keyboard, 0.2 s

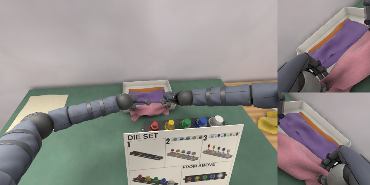R 162 612 444, -6 100 0, -22 -1 97, 10, tips 15 34 125, 21 59 126, 4 59 126, -13 59 122, -28 60 110. L -29 615 429, 6 100 0, -6 1 -100, 9, tips 15 -35 124, 21 -59 125, 4 -59 125, -12 -58 121, -28 -61 109. Base. Head 0 48. Camera 662, 0 74 67, 100 0 0

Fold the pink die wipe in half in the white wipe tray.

R> x3 thumb 0 2 0 index 0 -3 -1 middle 0 -3 -1 ring 0 -2 0 little 1 -3 0 L> x2 thumb 0 -1 -1 ring 0 2 0 little 0 2 0
